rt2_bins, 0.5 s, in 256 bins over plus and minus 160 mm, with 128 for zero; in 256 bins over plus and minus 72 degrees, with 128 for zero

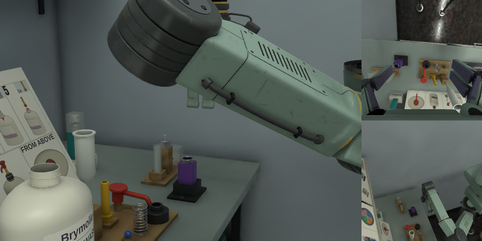R 510 -152 240, 0 0 -100, 0 100 0, 120. Base. Camera 324 702 425, 26 -93 -25, -96 -27 0

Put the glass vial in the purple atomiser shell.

0 128 128 128 128 128 128 0 115 116 122
